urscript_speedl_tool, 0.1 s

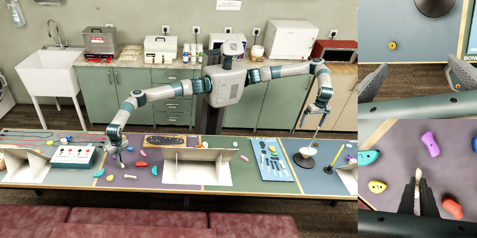R -347 1131 1016, 0 100 0, 77 0 64, 10. L 907 1011 1254, 0 100 0, -99 0 -10, 128. Base. Camera 1178, 1 61 79, 100 -2 0

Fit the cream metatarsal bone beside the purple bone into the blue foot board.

speedl(in_tool([0.005, 0.001, -0.045, 0.00, 0.00, 0.00]), a=5) # right
rq_move(255) # right
speedl(in_tool([0.000, 0.000, 0.000, 0.00, 0.00, 0.00]), a=5) # left
rq_move(0) # left
set_base([0.000, 0.000, 0.00])
